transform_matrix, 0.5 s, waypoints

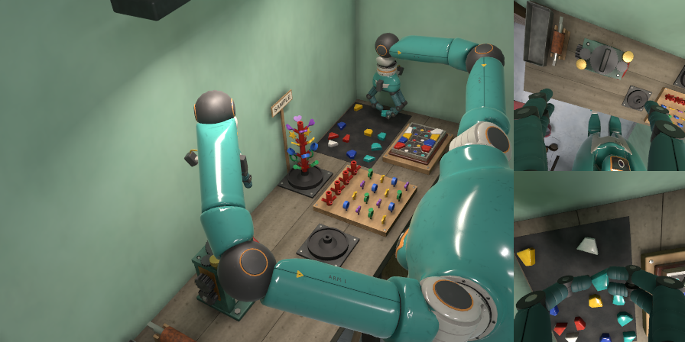R 328 -689 43, 1 0 -100, -93 37 0, 19, tips 0 -19 129, 12 17 130, -12 17 130. L 501 79 308, 0 0 -100, 0 -100 0, 126, tips 0 75 145, 12 -74 147, -12 -74 147. Base. Camera 78 821 1080, 34 -70 -63, -93 -34 -13
right matrix: -0.371 -0.929 0.006 0.328 -0.929 0.371 0.003 -0.689 -0.005 -0.004 -1.000 0.043; gripper: 0.019; thumb: 0.000 -0.019 0.129; index: 0.012 0.017 0.130; middle: -0.012 0.017 0.130
left matrix: 1.000 0.004 -0.002 0.501 0.004 -1.000 -0.002 0.079 -0.002 0.002 -1.000 0.308; gripper: 0.126; thumb: 0.000 0.075 0.145; index: 0.012 -0.074 0.147; middle: -0.012 -0.074 0.147
base: 0.000 0.000 0.000

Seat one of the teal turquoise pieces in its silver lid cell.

right matrix: -0.645 -0.764 0.008 0.239 -0.764 0.645 0.004 -0.645 -0.008 -0.004 -1.000 0.061; gripper: 0.004; thumb: 0.000 -0.014 0.126; index: 0.012 0.014 0.128; middle: -0.012 0.014 0.128
